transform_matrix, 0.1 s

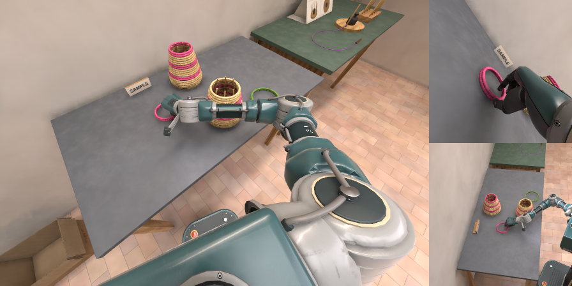R 612 -22 31, 42 -6 -91, 79 51 34, 10, tips 15 29 124, 15 64 125, 7 43 74, -9 40 65, -21 39 59. Base. Camera 116 -28 534, 47 -19 -86, -38 -93 0
matrix: -0.443 0.792 0.420 0.612 0.859 0.510 -0.056 -0.022 -0.258 0.336 -0.906 0.031; gripper: 0.010; thumb: 0.015 0.029 0.124; index: 0.015 0.064 0.125; middle: 0.007 0.043 0.074; ring: -0.009 0.040 0.065; little: -0.021 0.039 0.059
base: 0.000 0.000 0.000

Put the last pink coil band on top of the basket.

matrix: -0.444 0.791 0.421 0.609 0.858 0.510 -0.055 -0.024 -0.258 0.337 -0.906 0.023; gripper: 0.004; thumb: 0.015 0.032 0.124; index: 0.015 0.060 0.126; ring: -0.010 0.041 0.066; little: -0.021 0.039 0.060
